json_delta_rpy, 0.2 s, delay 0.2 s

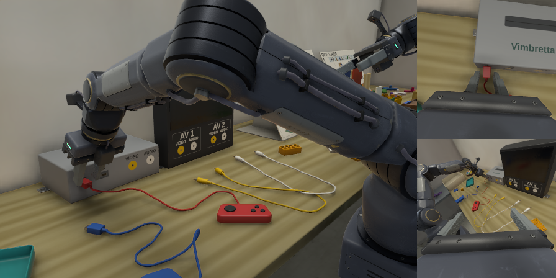R 343 -99 270, 29 86 -42, 85 -44 -30, 110. L 575 493 66, 49 7 -87, 14 -99 0, 31. Camera -126 736 365, 74 -61 -29, -63 -77 1

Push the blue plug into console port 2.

{"left": {"position": {"x": -35.2, "y": 4.1, "z": 1.7}, "rotation": {"roll": 0.0, "pitch": 0.0, "yaw": 6.5}}}
